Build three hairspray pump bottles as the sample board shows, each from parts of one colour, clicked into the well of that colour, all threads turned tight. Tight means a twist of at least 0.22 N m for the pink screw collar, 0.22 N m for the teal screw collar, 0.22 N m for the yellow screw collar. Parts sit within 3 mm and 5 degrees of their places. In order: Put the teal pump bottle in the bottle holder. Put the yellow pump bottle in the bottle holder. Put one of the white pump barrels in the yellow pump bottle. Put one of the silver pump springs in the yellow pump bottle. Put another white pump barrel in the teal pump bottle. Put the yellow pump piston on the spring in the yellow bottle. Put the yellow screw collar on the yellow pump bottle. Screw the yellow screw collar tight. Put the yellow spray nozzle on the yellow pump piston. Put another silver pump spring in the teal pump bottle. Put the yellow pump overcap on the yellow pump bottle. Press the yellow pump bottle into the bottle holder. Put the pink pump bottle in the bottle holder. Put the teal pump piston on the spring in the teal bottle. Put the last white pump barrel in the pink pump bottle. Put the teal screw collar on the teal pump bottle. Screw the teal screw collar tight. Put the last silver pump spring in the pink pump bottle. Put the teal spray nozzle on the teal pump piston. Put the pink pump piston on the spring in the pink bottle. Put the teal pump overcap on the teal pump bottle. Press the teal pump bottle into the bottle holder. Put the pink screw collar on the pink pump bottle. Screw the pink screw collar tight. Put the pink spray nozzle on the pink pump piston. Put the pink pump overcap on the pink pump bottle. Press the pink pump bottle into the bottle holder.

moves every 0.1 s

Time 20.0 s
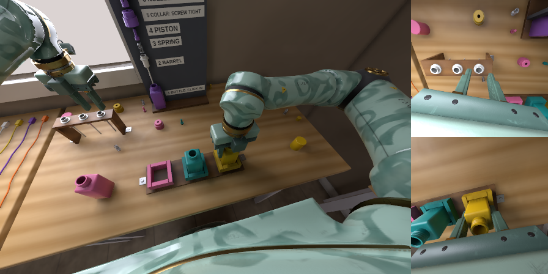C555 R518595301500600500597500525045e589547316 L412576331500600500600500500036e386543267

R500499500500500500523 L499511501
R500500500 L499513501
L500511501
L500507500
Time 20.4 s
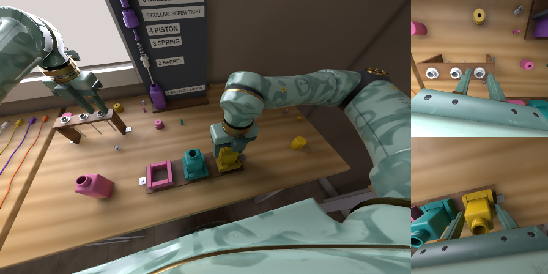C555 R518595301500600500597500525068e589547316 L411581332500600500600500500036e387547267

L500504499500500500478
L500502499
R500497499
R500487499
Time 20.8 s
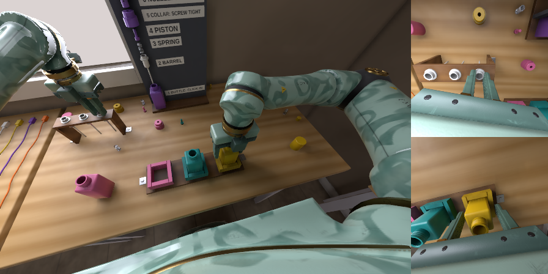C555 R518595301500600500597500525068e589547316 L411583332500600500600500500018e387548267

R501474499
R503460501500499499500 L500500500500500500496
R506453504500498499500 L500499500
R516460513500497500500 L500490500
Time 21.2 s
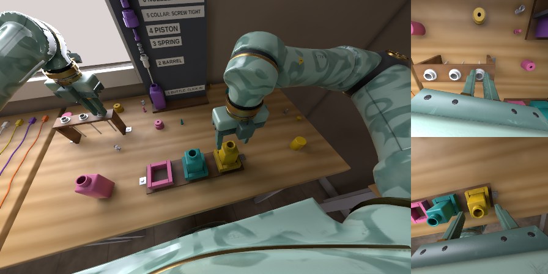C555 R519579302500600500596500527068e589537317 L411583332500600500600500500018e387547267

R528472521500497500462 L501478499
R538485529500496500500 L501465499
R543495534500496500500 L501457500
R545502535500496500500 L501452500e501460502
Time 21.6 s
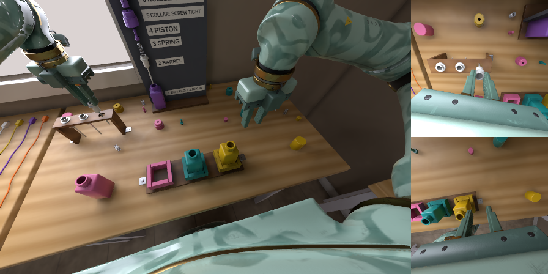C555 R534571314500600500595500532030e605531309 L411569332500600500600500500018e387538268

R545506536500496500500 L502452499e502458500
R545509535500496500500 L511463496e503465499
R544512535501496499500 L523479493e504476500
R543515535501496499500 L538490489500500500500
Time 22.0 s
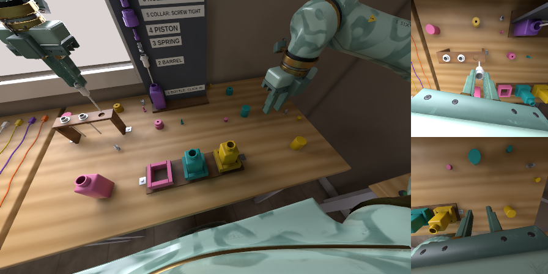C555 R554575330500600500593501538030e618531297 L416553330500600500600500501018e388522268

R544518535501496500500 L551495485
R544520534500496500500 L557497483
R544520534501496499500 L559498483500500499500
R543520535501496499500 L560498483
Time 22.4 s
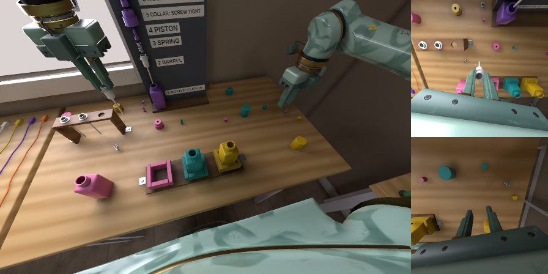C555 R573583345499600499590501544030e622534292 L440552324499600500600501501018e393517272

R541520534501496500500 L559497482
R535520528501497500500 L559497482
R527519521501498499500 L560498483
R515521512501498499500 L560498483
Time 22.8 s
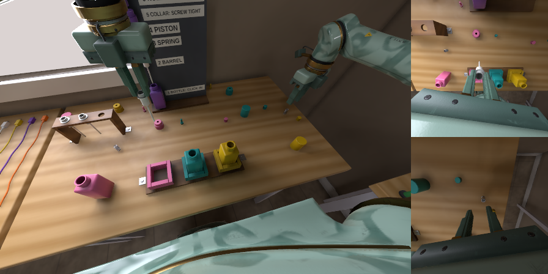C555 R588591357499600499588501548030e622536292 L465551316499600500600501501018e406512279

R505522505 L559498482
R500514501 L559498482
R499505499 L559499482
L559499482e546501512
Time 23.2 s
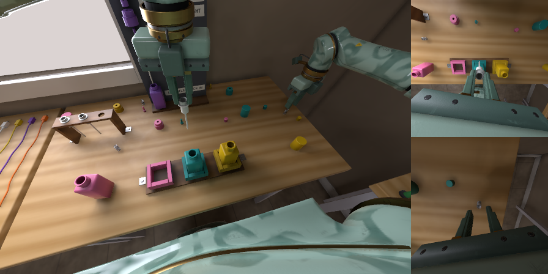C555 R589597358500600500587500549030e621537293 L491551309499600500600501501018e424507285

L558499482e548502509
L555500483e547498504
L548501486e543496500
L534503490
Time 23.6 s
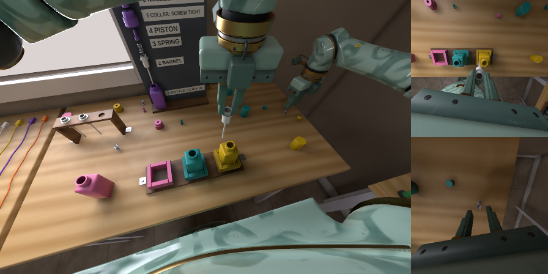C555 R589598358500600500587500549030e621538293 L514551302499600500600501501018e445506287

L518506494
L507504498
L501501500500500499500
hold
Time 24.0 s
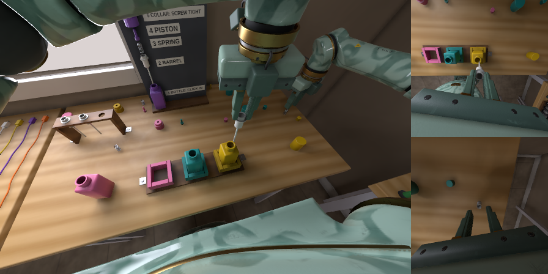C555 R589598358500600500587500549030e621538293 L519553300500600500600500501018e449507287

hold
R500499500
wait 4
R500506500 L497504498
R499513500 L494509497
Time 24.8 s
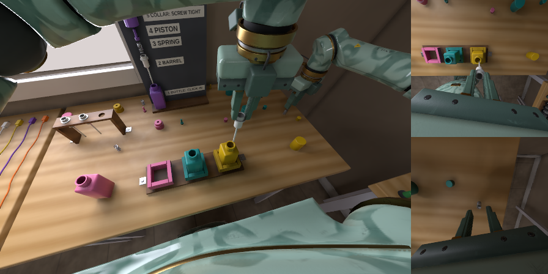C555 R589599359500600500587500549030e621538293 L519554300500600500600500501018e448508287

R499515500 L495516498
R500512500 L498524500
R500508500 L500531499
R500504500500500500479 L501535499
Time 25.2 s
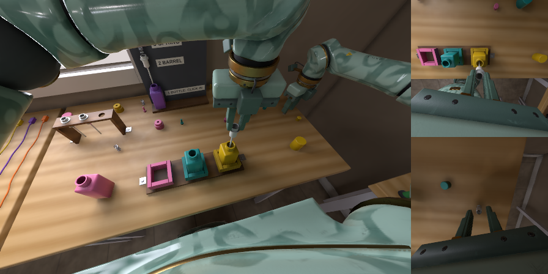C555 R589604359500600500587500549030e620540294 L517564300500600500600500501018e446514289

R500502499 L500534500
R500501499 L499530500
L500522499
L500515499
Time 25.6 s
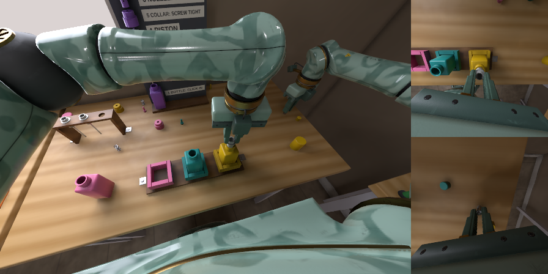C555 R589605359500600500587500549012e620540294 L518577300500600500600500501018e446524291

R500500500500500500497 L500509499
R500500500500500500497 L500504500500500500518
R500500499500500500497 L500503500
R500498499500500500497
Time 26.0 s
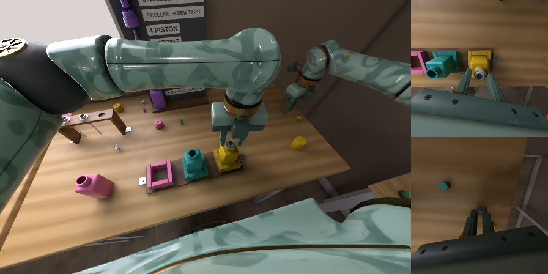C555 R589605359500600500587500549012e620540294 L518580300500600500600500501036e446526292

R498488498500500500497
R494475494500500500497
R482470483500500500497
R470470472500500500497 L499498499
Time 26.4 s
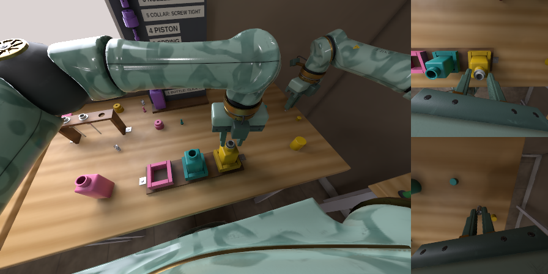C555 R585596355500600500587500549012e622537292 L518580300500600500600500501036e446526292

R462469466500500500497 L498489499
R459469463499500500497 L494480501
R458469462499500500497 L481483504
R458469461499500500497 L467491507
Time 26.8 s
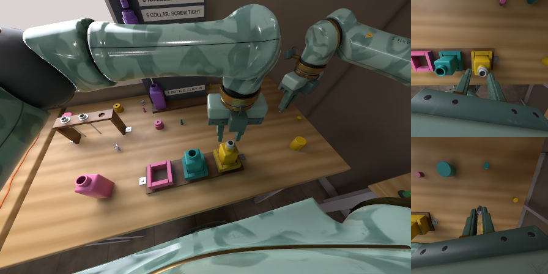C555 R568583340500600501587500549012e622534292 L514574301500600500600500501036e442522291

R457470461499500500497 L454497511
R456473461499500500497 L446499513
R455478460499500500497 L443499513
R454482458499500500497 L441499513
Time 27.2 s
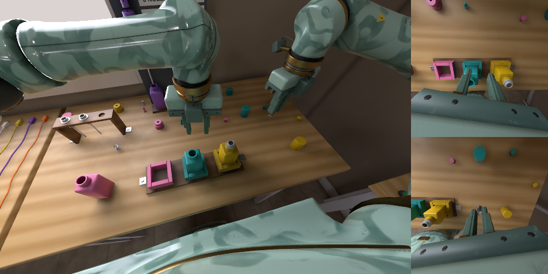C555 R549571323500600501587499549012e616531299 L492573306501600500600499501036e421523288

R454488457499500500497 L442499513
R453493458499500500497e459496532 L442500513
R455497459499500500497 L441500513500500501500
R460500463499500500497 L442499513
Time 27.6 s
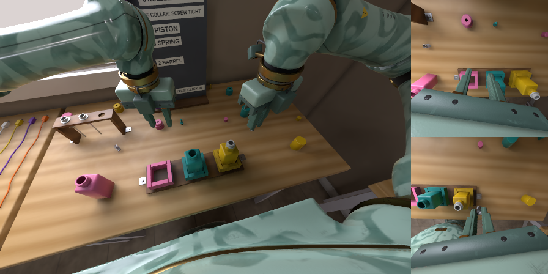C555 R530568305501600501587499548012e599529312 L466573312501600500600499501036e402526280

R472504474499500501497 L442499513
R483507485499500501497 L442500513
R493505493499500501497 L443500513
R498501497500500500497 L443499514
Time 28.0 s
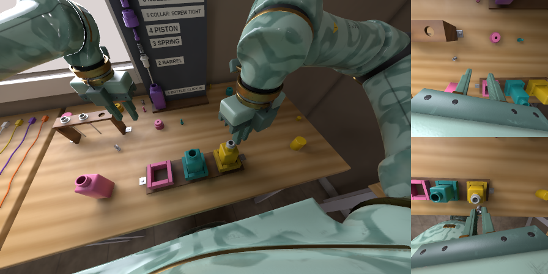C555 R521570298500600500587500548012e589532317 L441573318501600500600499501036e388529269

R499500499500500500497 L443499513
R500500500500499500497 L442500513
R500500500500500500497 L442500513
R500499499500500500497 L445500512
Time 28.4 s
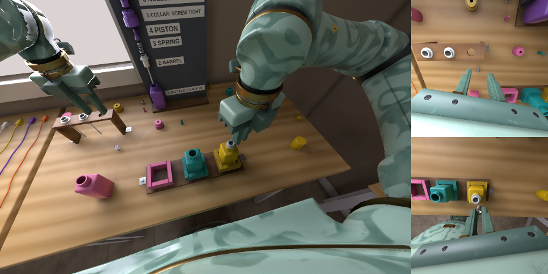C555 R521570298500600500587499549012e589532317 L416573324501600500600499501036e381532262

R500499499500500500497 L451500511
R500499500500500500497 L462501509
R500500500500500500497 L478507505
R501500499500500500497 L492512502
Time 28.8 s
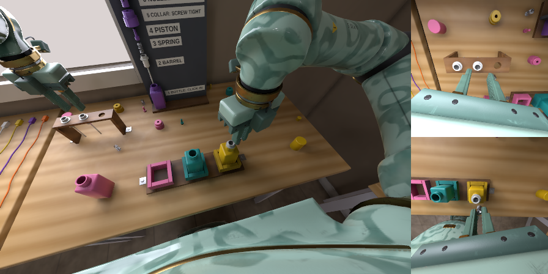C555 R521570298500600500587500549012e589531317 L399574328501600500600499501036e379535259

R501500499500500500497 L499509501500500501500
R500499500500500500497
R500499500500500501497
R500500499500500500497
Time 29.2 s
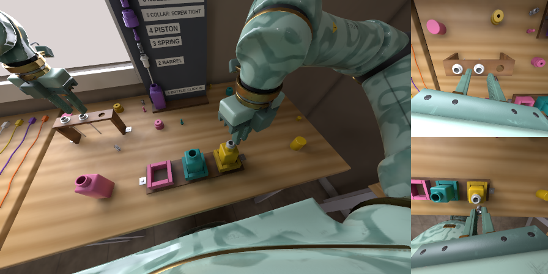C555 R521570298500600500587500549012e589532317 L398577328500600500600500501036e379536260

R500500499500500500497
hold
R500499500500500500497
R501500499500500500497
R500500499500500500497
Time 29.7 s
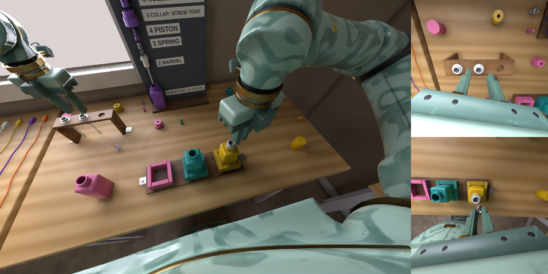C555 R521570297500600500587500549012e589532317 L399576328500600500600500501036e379536260

R500499500500500500497
R500499500500500500497
R500500499500500500497
R500500499500500500497
R500500499500500500497
R501499500500500500497
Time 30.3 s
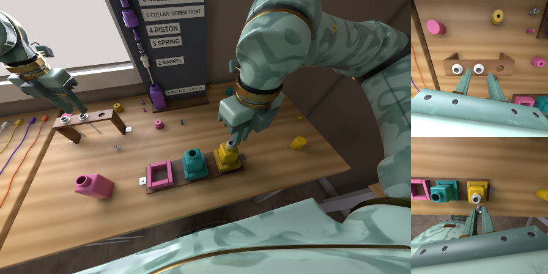C555 R521570297500600500587500549012e589532317 L399576328500600500600500501036e379536260

R501499500500500500497
R500500500500500500497 L500500499
R497501502500500500497 L499504500
R494502505500500500497 L498509501
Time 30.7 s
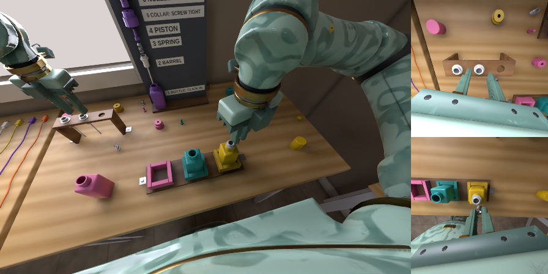C555 R520570298500600500587500549012e588532318 L398578328500600500600500501036e379536260

R493502505500500500497 L499512501
R494502504500500500497 L500511500
R497502503500500500497 L500508499
R498502501501500500497 L500504499500500500479
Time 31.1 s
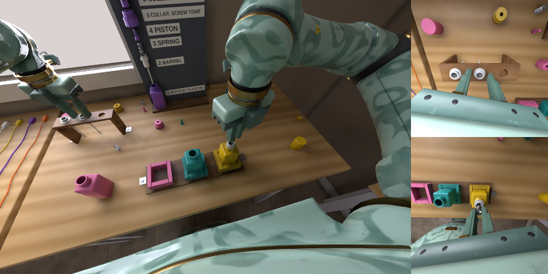C555 R518571300500600500587500549012e586532318 L398582328500600500600500501036e379539259

R499505500501500500497 L500501500
R500509500 L500501500
R501512500500500500497
R500512499500500501497
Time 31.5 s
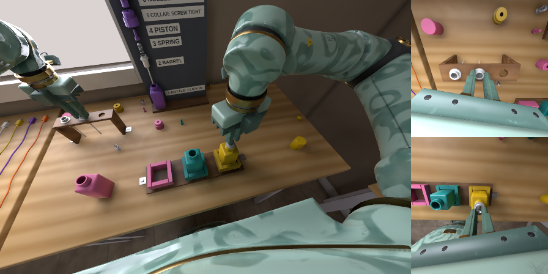C555 R518576300500600500587500549012e586534318 L398582328500600500600500501018e379539259

R500508500500500501497 L500501499500500500496
R500505500500500500518 L500500499
L500491500
R500501499 L500480500
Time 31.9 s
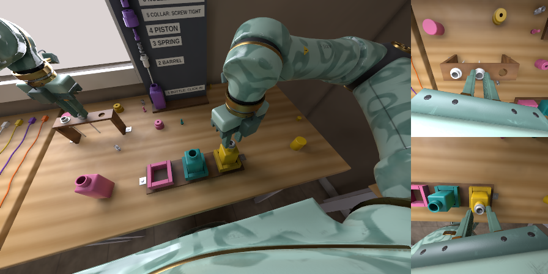C555 R518578300500600500587500549030e587536318 L398580328500600500600500501018e380539259

L501467499
L501458499
L501451499
R500498500 L502450499
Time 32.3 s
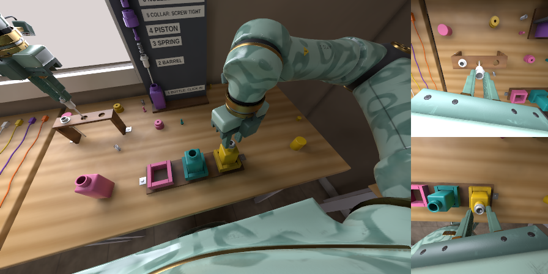C555 R518578300500600500587500549030e587536318 L398561328500600500600500501018e380529261

R501491503501499501500 L511463496
R502485508502498501500 L523478491
R505492522504497502500 L538489486
R507504538507496504500 L550495482
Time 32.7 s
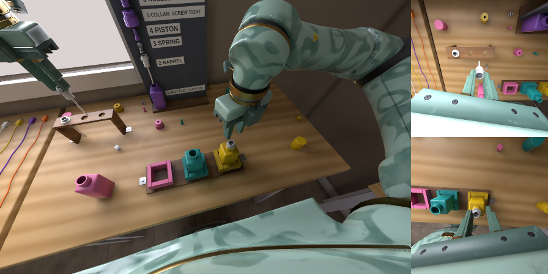C555 R519575308497600505585500552030e590533317 L410553324500600500600500501018e382520261

R510512550508495506500 L557497480
R511515558509494507497 L559497479500500499500
R509514562510493507500 L559498478
R505513563511493507500 L559498478
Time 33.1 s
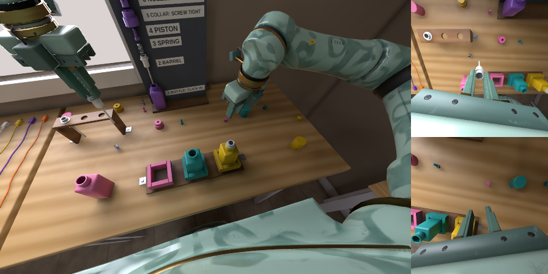C555 R523581333487598517580501560027e601536312 L435552315499600501600501501018e385515264

R502512563511494507500 L559498478
R498511564511494508500 L559498478
R494509564510493509500 L559498478
R490508564510493509500 L559498478
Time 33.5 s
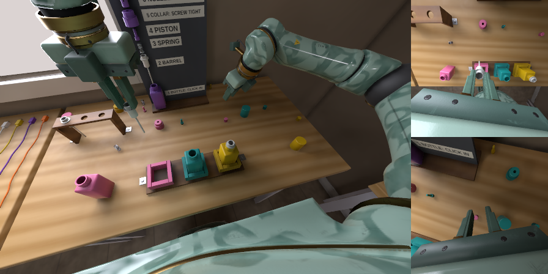C555 R522586361473592528573501568027e601542311 L461551305499600500600501501018e396509271

R486507563510494509500 L559499478
R483506562510494509500 L559499479
R479504561510493509500 L556500480
R476503559509493509500 L550500481
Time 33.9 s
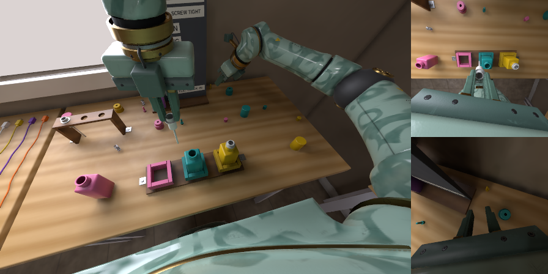C555 R514588388459584536566500575027e589547316 L485551296499600500600501501018e413503279

R478503550508495508500 L536503486
R482506538507496507500 L521506492
R489514523505497505500 L510505496
R495520509
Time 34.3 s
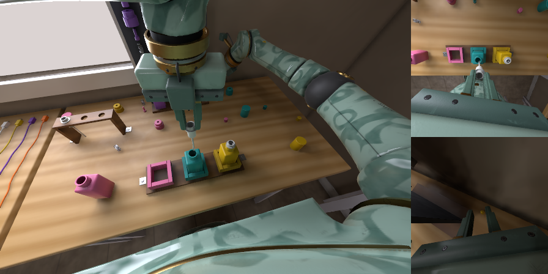C555 R508593402450577539561500579027e575551319 L493553293499600500600501501018e422502282

R498514502
R499505499501500501500
hold
hold
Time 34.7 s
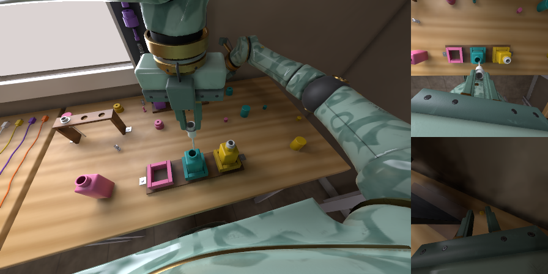C555 R508595402449576540561500579027e575553319 L493553293500600500600500501018e422502282

hold
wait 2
R499506501 L497503498
R498513502 L494508497
R498516501 L495517498
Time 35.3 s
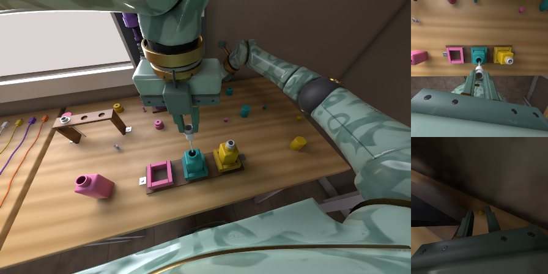C555 R507599403449577539561500579027e573554319 L491556293500600500600500501018e420503282

R500514500 L498524499
R501512499 L500531499
R501509499 L500535499
R500506500 L500534500
